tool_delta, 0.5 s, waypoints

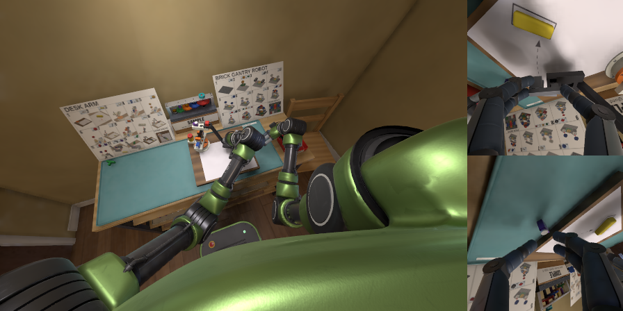R 147 707 500, -61 79 4, -40 -26 -88, 25, tips 0 -22 146, 12 20 147, -12 20 147. L 10 664 441, 5 92 39, -96 -7 29, 44, tips 0 32 146, 12 -25 146, -12 -32 147. Base. Camera 771, 0 87 50, 100 0 0

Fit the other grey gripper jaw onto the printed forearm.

R500500500500500500499t500500500i500500500m500500500 L502497504498502501485t500495499i500501500m500509498 B500500500
